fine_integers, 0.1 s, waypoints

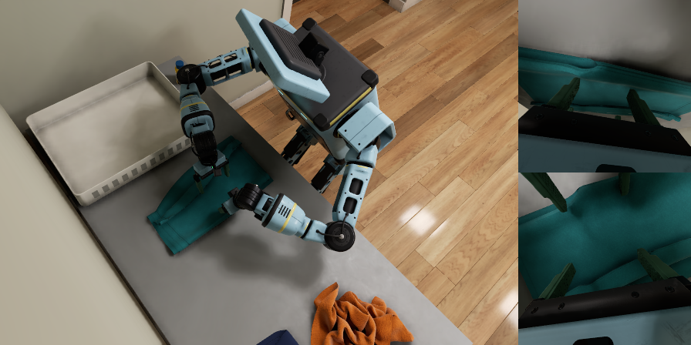R 494 -21 58, -1 21 -98, 100 8 0, 110. L 489 86 47, 4 -46 -89, 100 8 0, 84. Base. Camera 876 661 1367, -35 -40 -84, -81 58 6
49411,-2067,5844,-20240,-21889,-2176,11000,48866,8587,4710,18684,20203,-4548,8389,0,0,0

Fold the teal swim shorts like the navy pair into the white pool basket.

49434,-1834,3367,-20763,-21412,-2134,11000,48866,8393,2816,18666,20180,-4604,8389,10,28,0
